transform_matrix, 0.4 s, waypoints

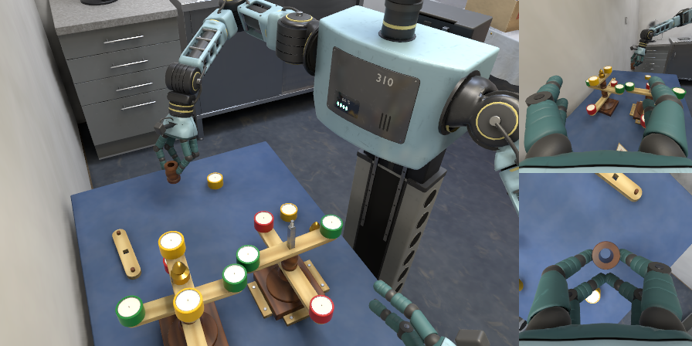R 367 -361 142, 33 13 -94, 37 -93 0, 28, tips 18 -21 131, 19 23 131, -19 6 126, -19 -6 126. L 498 277 331, 16 -99 -7, -98 -15 -13, 112, tips 19 66 131, 19 -66 131, -19 -66 131, -19 66 131. Base. Camera 760 390 808, -51 -57 -65, -74 68 -1
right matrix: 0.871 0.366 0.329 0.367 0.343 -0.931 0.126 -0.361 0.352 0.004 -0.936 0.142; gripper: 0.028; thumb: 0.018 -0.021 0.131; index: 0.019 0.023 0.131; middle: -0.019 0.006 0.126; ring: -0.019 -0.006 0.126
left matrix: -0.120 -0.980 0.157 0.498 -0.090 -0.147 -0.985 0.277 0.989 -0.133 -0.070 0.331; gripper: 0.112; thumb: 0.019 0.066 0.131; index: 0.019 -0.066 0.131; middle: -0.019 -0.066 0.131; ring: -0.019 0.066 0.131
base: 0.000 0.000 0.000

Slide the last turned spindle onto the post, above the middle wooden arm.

right matrix: 0.802 0.511 0.308 0.402 0.478 -0.859 0.183 -0.264 0.358 0.000 -0.934 0.194; gripper: 0.012; thumb: 0.018 -0.005 0.125; index: 0.019 -0.004 0.121; middle: -0.019 -0.001 0.123; ring: -0.019 0.001 0.123
left matrix: -0.121 -0.980 0.156 0.498 -0.090 -0.146 -0.985 0.277 0.989 -0.134 -0.070 0.331
